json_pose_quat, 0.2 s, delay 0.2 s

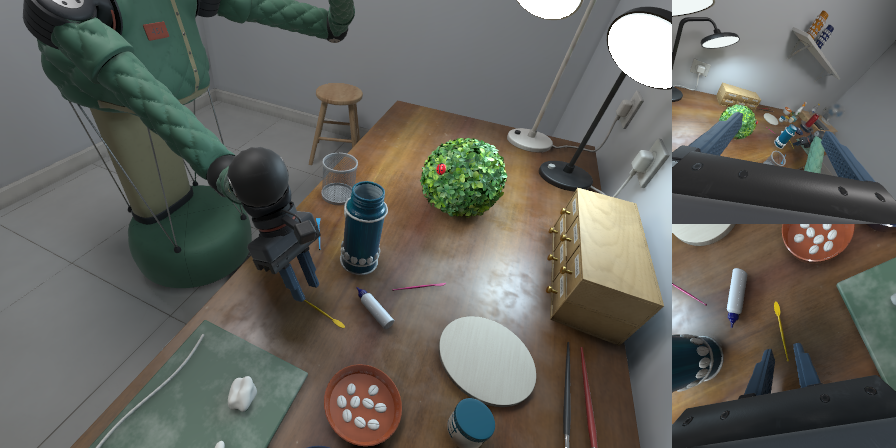R 903 -495 41, 42 -8 -91, -18 -98 0, 28. L 714 148 409, 73 -68 -7, -61 -70 37, 110. Camera 1097 -827 530, -30 69 -66, 90 44 5
{"right": {"position": [0.903, -0.495, 0.041], "rotation": [0.019, 0.972, -0.090, 0.216], "gripper": 0.028}, "left": {"position": [0.714, 0.148, 0.409], "rotation": [0.364, 0.720, -0.132, 0.576], "gripper": 0.110}}

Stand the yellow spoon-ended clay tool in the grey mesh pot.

{"right": {"position": [0.908, -0.495, 0.018], "rotation": [0.021, 0.972, -0.094, 0.216]}, "left": {"position": [0.714, 0.147, 0.409], "rotation": [0.364, 0.720, -0.133, 0.576]}}
